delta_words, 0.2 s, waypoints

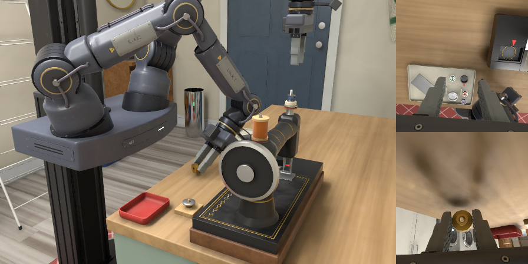R -2 409 908, -61 71 -35, 50 1 -86, 26. L 276 127 998, 0 100 0, -49 0 -87, 42. Base. Camera 434, 0 32 95, 100 1 0

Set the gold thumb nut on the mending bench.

R near 1 close 10 L right 0
